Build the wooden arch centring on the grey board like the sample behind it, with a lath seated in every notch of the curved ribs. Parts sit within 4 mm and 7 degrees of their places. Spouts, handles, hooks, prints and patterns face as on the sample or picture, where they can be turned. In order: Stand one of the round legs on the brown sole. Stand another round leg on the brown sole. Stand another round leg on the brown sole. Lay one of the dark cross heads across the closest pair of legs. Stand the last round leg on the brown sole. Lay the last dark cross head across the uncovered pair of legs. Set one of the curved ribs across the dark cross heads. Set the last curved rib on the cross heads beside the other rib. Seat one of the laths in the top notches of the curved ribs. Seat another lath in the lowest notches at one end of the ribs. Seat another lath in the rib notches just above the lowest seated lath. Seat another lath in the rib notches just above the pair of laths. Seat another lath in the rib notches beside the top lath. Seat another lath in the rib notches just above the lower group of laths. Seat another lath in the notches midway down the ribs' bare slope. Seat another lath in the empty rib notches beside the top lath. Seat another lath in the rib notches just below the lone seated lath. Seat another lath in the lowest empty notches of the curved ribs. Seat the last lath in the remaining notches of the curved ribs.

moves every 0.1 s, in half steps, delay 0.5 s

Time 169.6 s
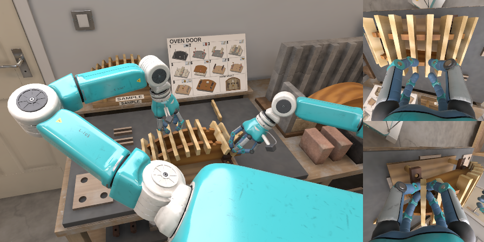C539 R552645394445583493428457554016t500485622i514500622m500514623r485500622e643599360 L496628400522597508451518415032t500522623i522500623m500477623r477500623e425580355

hold
Rr497500501
hold
Rm500502500
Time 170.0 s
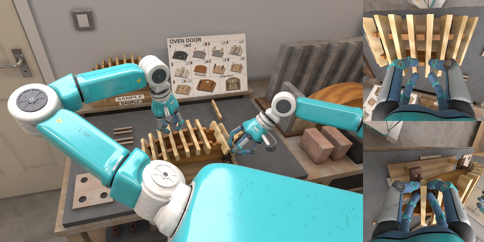C539 R552646394445583492428457554025t500481622i519500622m500519623r480500622e643599360 L496628400522597508451518415032t500522623i522500623m500477623r477500623e425580355

R502494501m500501500r496500501
R504490501
R513474502r497500501
R524454504r500500501
R531444506506496498500r501500500
R530448504516490498500
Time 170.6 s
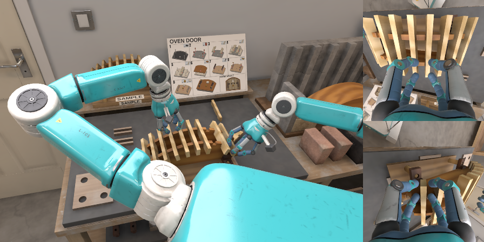C539 R552646394445583493428457554031t500478623i523500623m500522623r479500622e643599360 L496628400522597508451518415032t500522623i522500623m500477623r477500623e425580355

R525458501524486497500t500497500i503500499m500502500r499500499 L499494498t500509500i509500500m500491500r492500500
R519468501527482494500 L502490499t500512500i513500500m500488500r488500500
R515472500529480494500i502500500 L515484508t500510500i511500500
R514474498531480493500r499500500e514472490 L533482522499498502500
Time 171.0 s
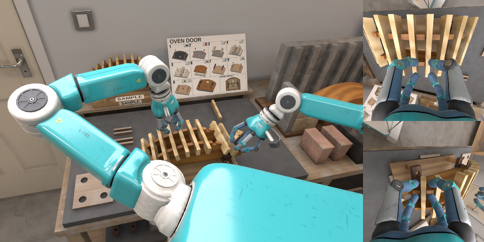C539 R554642395445583493428457555032t500478623i523500623m500523623r476500623e645596360 L496628400522597508451518415032t500522623i522500623m500477623r477500623e425580355

R516476499531480491500e515470487 L555482534497492503500
R516478499531480491500e513472488 L573484546493486506500e566500592
R516478498530480489500e515476487 L583490549490480509500e581496595
R515476496530480487500 L590496551491478511500
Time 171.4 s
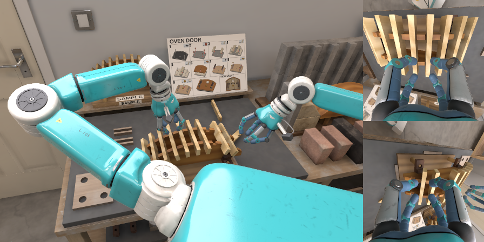C539 R561632396447585501422452540035t500476623i524500623m500524623r476500623e650591357 L496627400522597508451518415045t500530623i528500623m500471623r471500623e425580355

R517478495530480487500 L590504551491476511500
R517478495530480487500 L588510552491476511500
R519480495527480486500 L587516550491476511500
R519480493527480484500 L589520550493478512500
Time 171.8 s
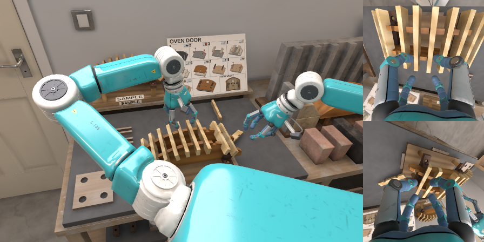C539 R564627396452587513415450516036t500475623i525500623m500525623r475500623e653585355 L507624407519598506456514411056t500534623i535500623m500465623r465500623e434581370

R520482490529480484500 L586528548493478512500
R520484488528480482500 L583538545493476512500
R521486488526482480500 L579548542495476512500
R521488486526482480500 L571558538495476512500
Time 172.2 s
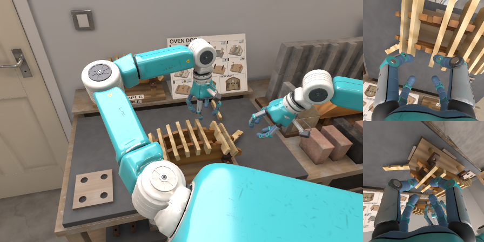C539 R568623396457587526410458492036t500475623i525500623m500525623r475500623e656580352 L526625419511599500471503404056t500534623i535500623m500465623r465500623e455581388

R520492484526480480500 L558572529495476512500
R520498482525480478500e512482484 L543584519496478514500
R520502482523482479500e510482485 L526584511497480511500
R517508481523482477500e507484488 L511572501498486507500
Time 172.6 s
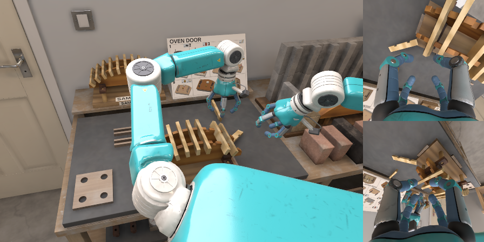C539 R572619394463585537408473471036t500475623i525500623m500525623r475500623e659576349 L544632429502600494488494401056t500534623i535500623m500465623r465500623e481585398

R514512484521484477500 L503552495499492504500
R508514485517486481500 L499528496
R505514488511492488500 L498510499
R502514493505496495500 L499502498
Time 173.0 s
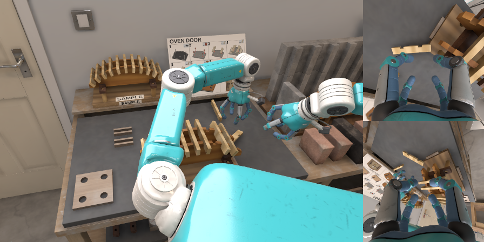C539 R577618392470582549411494455036t500475623i525500623m500525623r475500623e662572346 L557647436493599489507489401056t500534623i535500623m500465623r465500623e502593400

R499508498
R499502498
hold
hold
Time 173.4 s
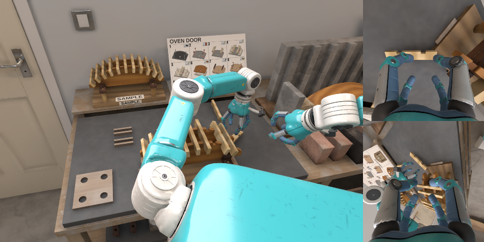C539 R581621389477578558418516445037t500475623i525500623m500525623r475500623e663570344 L559660436490599487514488402056t500534623i535500623m500465623r465500623e507600400

hold
L499496498
hold
hold
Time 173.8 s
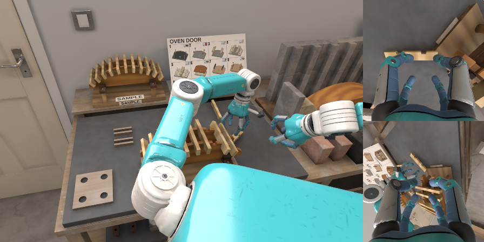C539 R581623388478578559419519444037t500475623i525500623m500525623r475500623e663570344 L559660436490599487514488402056t500534623i535500623m500465623r465500623e506600400

L499504496
L498516494
L496538493
L493554491
L493554491502500501500
L495544491t500496500i496500500m500504500r504500500
L498530492t500495500i495500500r505500500
L496518495t500495500i495500500m500504500
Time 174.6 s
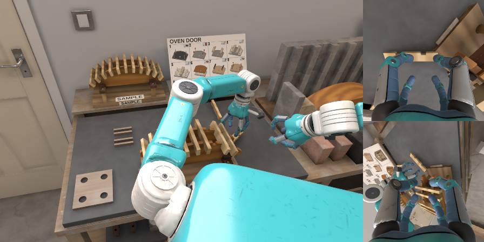C539 R581623388478578559419519444037t500475623i525500623m500525623r475500623e663570344 L559662436490599487514489402056t500534623i535500623m500465623r465500623e506601400

Lt500495500i495500500m500504500r505500500
Lt500495500i495500500m500504500r505500500
Lt500495500i495500500m500504500
Lt500495500i495500500m500504500r505500500
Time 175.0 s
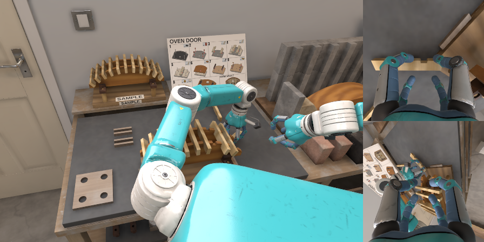C539 R581623388478578559419519444037t500475623i525500623m500525623r475500623e663570344 L557673434489599488514490402054t500533623i534500623m500466623r466500623e505607400

Lt500501500i495500500m500504500r499500500
Lt500494498i491500497m500508498r509500497
L499494498t500481491i475500487m500525488r527500487
L499488498t500470482i462500473m500538474r540500473
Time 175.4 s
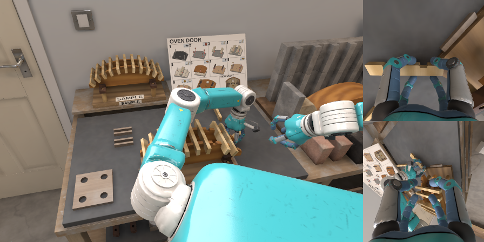C539 R581623388478578559419519444037t500475623i525500623m500525623r475500623e663570344 L557676434489599488514490402042t500527623i528500623m500471623r472500623e504608400

L499476498t500470480i460500469m500540470r541500470
L499460498i461500470m500539471
L500440500
L500424500e496456499
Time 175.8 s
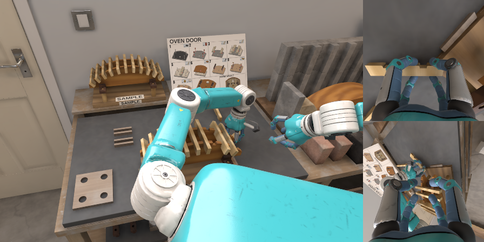C539 R581623388478578559419519444037t500475623i525500623m500525623r475500623e663570344 L557676434489599488514490402037t500524623i524500623m500474623r474500623e504608400

L501422498e495454497
L501432496e498460499
L499454498e498478499
L499474498e499490498
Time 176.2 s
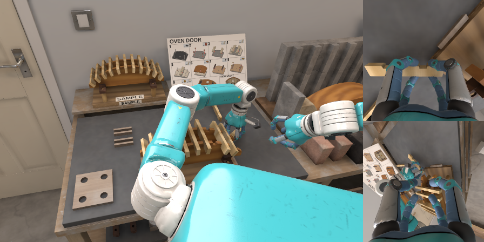C539 R581623388478578559419519444037t500475623i525500623m500525623r475500623e663570344 L557670434489599488514490402033t500522622i523500622m500475622r475500622e504606400

hold
L499496498
hold
hold
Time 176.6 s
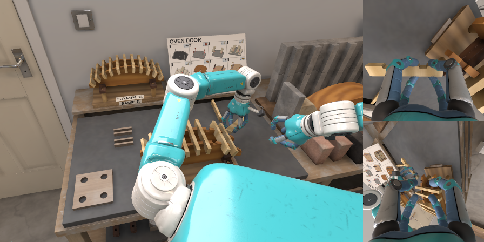C539 R581623388478578559419519444037t500475623i525500623m500525623r475500623e663570344 L557655434490599488514490402033t500522622i523500622m500475622r475500622e503597400

hold
R501494496 L500490500
R502488491 L502484501499498498500
R504480484502500501500 L507478504501488496500
R505478482 L512474507502480493500
R500492494 L512474507502472491500
R493510506 L510478506501466489500
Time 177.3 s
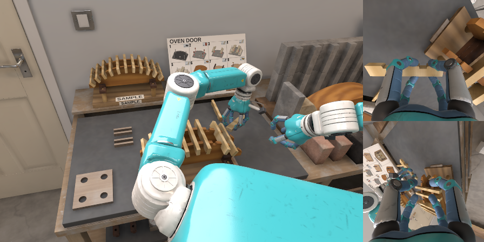C539 R581623388478578559419519444037t500475623i525500623m500525623r475500623e663570344 L557653434490599488514490402033t500522622i523500622m500475622r475500622e503595400

R493516510 L508484506501464489500
R496510507 L508484506501462489500
R499502502 L509484504499464488500
L509484504499464488500
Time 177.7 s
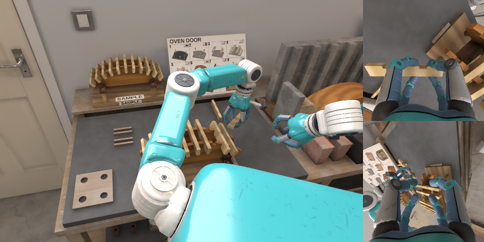C539 R582620386477577559419519444037t500475623i525500623m500525623r475500623e664569342 L559650435493599488522489403033t500522622i523500622m500475622r475500622e504594400

R499498498 L507484504497464488500
L509484502495464489500
L511484501495464489500
L509484502495464489500t500472482m499540470
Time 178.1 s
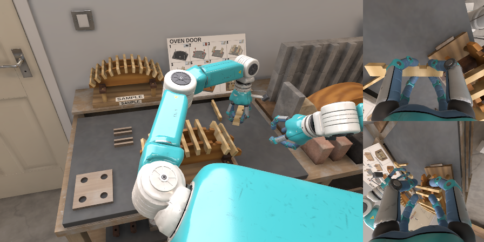C539 R581623388477577559419519444037t500475623i525500623m500525623r475500623e663570344 L561646437504599488546487412033t500522622i523500622m500475622r475500622e501593400

L509484502492464488500
L508484500492464488500
L508484500490466488500
L508482498490466488500
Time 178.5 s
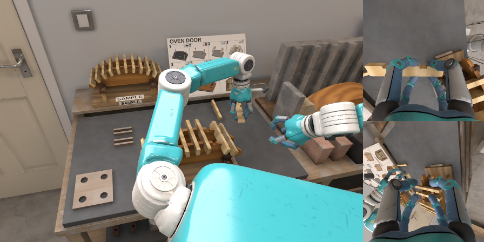C539 R581623388477577559419519444037t500475623i525500623m500525623r475500623e663571344 L564643438517598488566480428033t500522622i523500622m500475622r475500622e497593400

L508482498488466489500
L507482496488466489500
L509484495486466487500
L507482496486466487500
